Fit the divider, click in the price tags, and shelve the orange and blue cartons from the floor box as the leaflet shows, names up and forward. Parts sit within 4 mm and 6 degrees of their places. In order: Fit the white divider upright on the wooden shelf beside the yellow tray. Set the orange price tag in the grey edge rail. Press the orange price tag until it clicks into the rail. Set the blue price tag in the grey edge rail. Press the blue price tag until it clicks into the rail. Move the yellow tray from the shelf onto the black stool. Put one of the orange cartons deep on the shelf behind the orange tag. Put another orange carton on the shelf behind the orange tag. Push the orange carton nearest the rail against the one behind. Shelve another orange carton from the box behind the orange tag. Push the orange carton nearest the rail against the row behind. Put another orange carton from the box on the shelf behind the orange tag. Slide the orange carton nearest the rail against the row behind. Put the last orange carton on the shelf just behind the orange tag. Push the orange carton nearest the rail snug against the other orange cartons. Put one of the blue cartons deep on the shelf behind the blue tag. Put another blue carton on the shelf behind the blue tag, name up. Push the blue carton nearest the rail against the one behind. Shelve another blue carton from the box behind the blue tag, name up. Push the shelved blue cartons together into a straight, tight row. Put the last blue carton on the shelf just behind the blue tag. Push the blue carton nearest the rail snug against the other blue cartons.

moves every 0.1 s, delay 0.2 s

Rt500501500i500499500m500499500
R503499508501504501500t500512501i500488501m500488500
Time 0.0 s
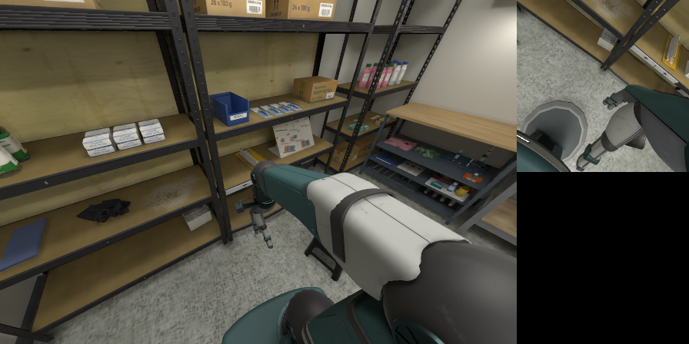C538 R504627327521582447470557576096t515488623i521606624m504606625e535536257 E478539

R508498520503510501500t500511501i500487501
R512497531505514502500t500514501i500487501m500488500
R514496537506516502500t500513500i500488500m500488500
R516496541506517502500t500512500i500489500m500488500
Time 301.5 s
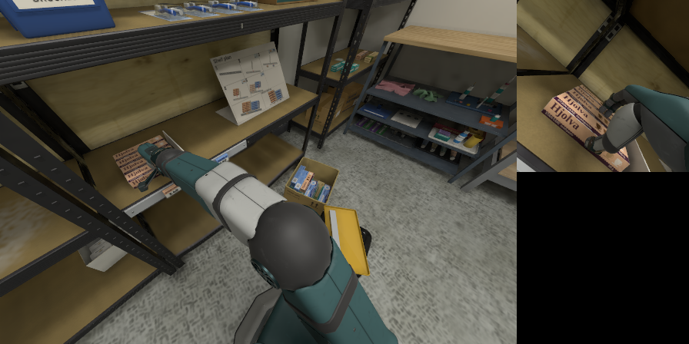C549 R409609356464588531436453561055t515513624i521582625m504582626e513550267 E535549

R545495477500502499500
R546499479499503499500
R547500480499503499500
R547500481499504499500
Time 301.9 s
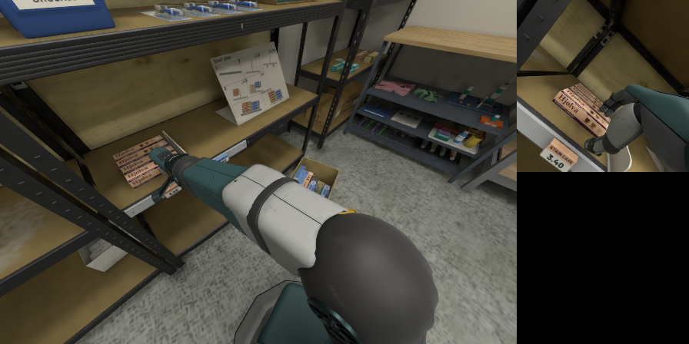C549 R426605346465588532438452562058t515511624i521583625m504583626e526539256 E535549

R548500483500504500500
R549500491500506500500
R547500501499507499500
R536501519499508499500
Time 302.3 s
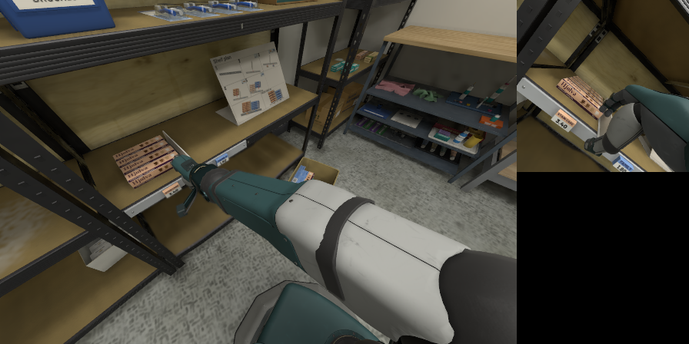C549 R449605338466588534443452566058t515511624i521583625m504583626e539533245 E535549

R523500537500508499500
R508501547500507499500
R498500550500505499500
R491500551500504500500
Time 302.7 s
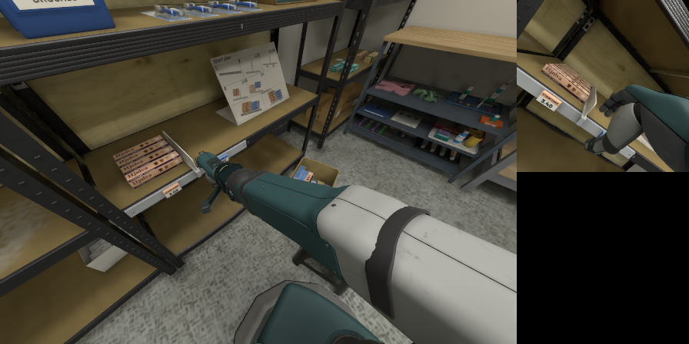C549 R459605348470588537449453572058t515511624i521583625m504583626e539534248 E535549

R488499550501503500500
R487500549501503500500
R488500548500503500500
R490500542
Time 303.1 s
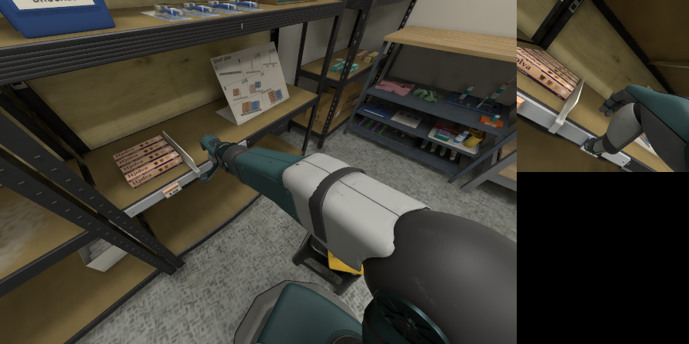C549 R455606369473588538452453575058t515511624i521583625m504583626e531540263 E535549

R492500532501502501500
R495499518
hold
R500499500501500500500
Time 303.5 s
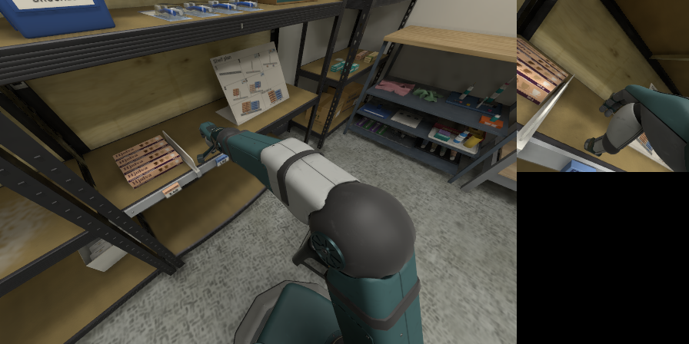C549 R451606385474589538455454576058t515511624i521583625m504583626e526547273 E535549

hold
R500500500
B500500497
B500500491
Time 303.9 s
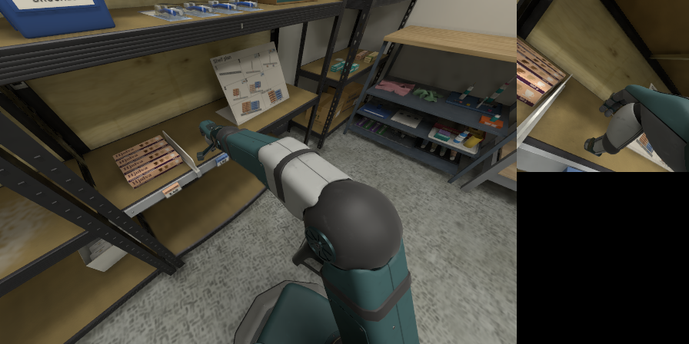C549 R451606385474588539455453576058t515511624i521583625m504583626e526547273 E535549

B500500484
B500500477
R501500500 B500500471
B500500466
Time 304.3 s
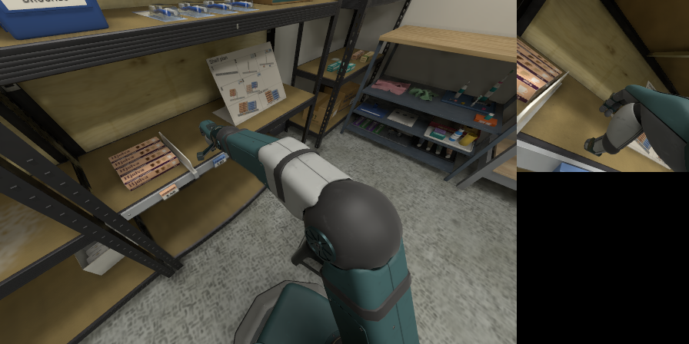C549 R451606385474588539455453576058t515511624i521583625m504583626e526547273 E535549

B500500460
R501499500 B500500454
B500500448
B500500444
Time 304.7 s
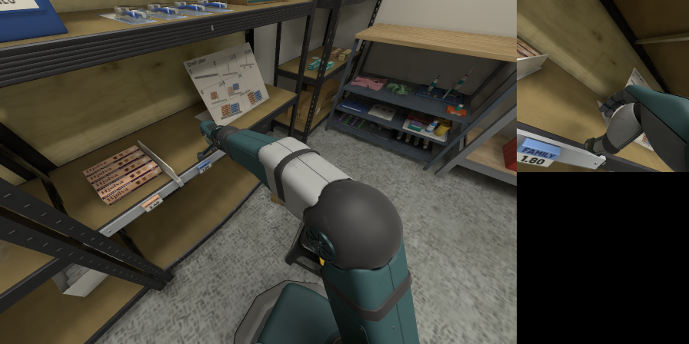C549 R451606385474588539455453576058t515511624i521583625m504583626e527547273 E535549

B500500439
R501500501 B500500435
R501500501 B500500430
B500500427
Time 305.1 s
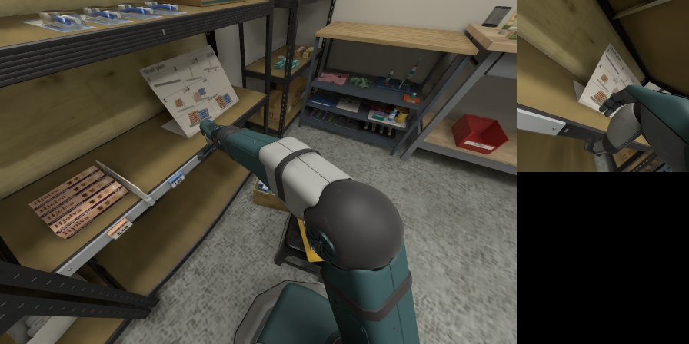C549 R452605386474588539455453576058t515511624i521583625m504583626e526547273 E535549

B500500424
B501500421
R501500500 B501500419
B500500416
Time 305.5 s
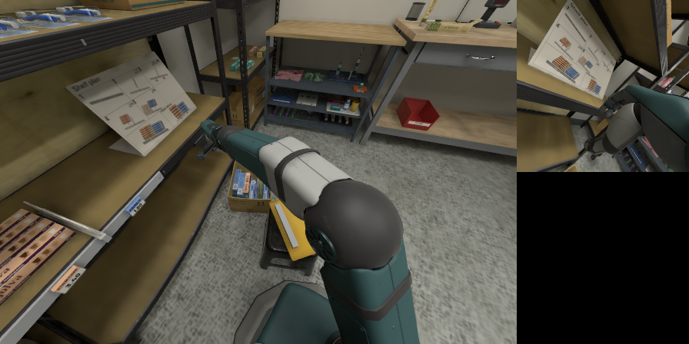C549 R452606386474588539455453576058t515511624i521583625m504583626e526547273 E535549

B500500415
B500500414
B500500414
B500500413
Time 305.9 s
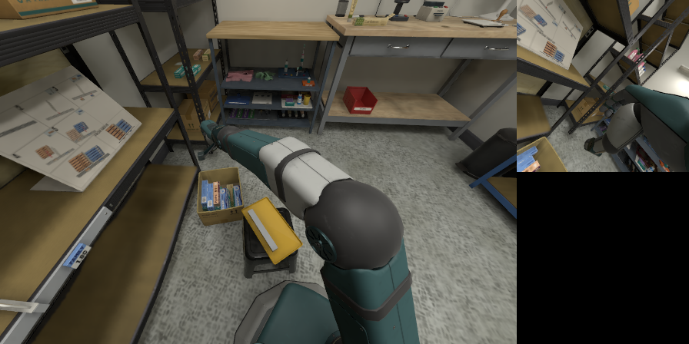C549 R452606386474588539455453576058t515511624i521583625m504583626e528547274 E535549

B500500414
B500500415
B500500417
B500500418
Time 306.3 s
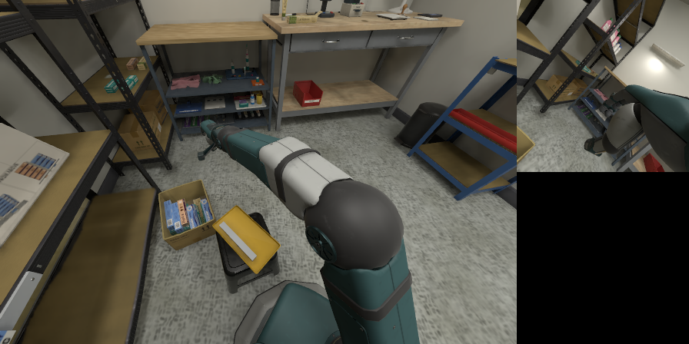C549 R452606386474588539455453576058t515511624i521583625m504583626e528547274 E535549

B500500421
B500500425
B501500428
B501500432
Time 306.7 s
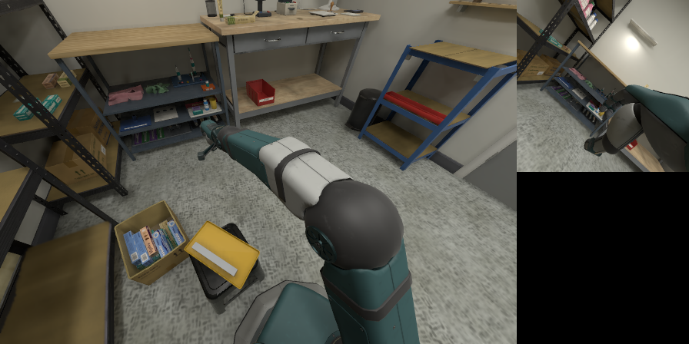C549 R452606386474588539455453576058t515511624i521583625m504583626e527547274 E535549

B500500435
B500500440
R500500500 B500500445
R500500500 B500500451
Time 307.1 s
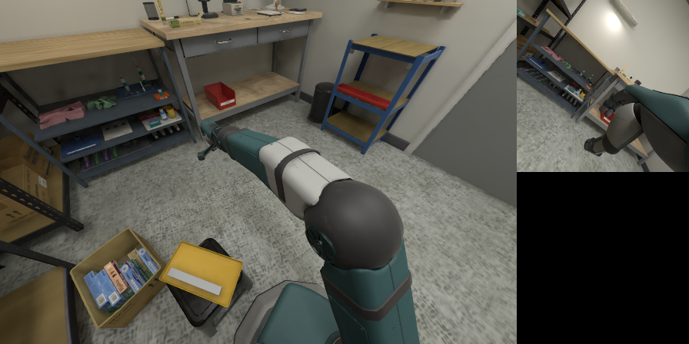C549 R452606386474588539455453576058t515511624i521583625m504583626e527547273 E535549

B500500456
R500499500 B500500462
R500500500 B500500467
B500500474
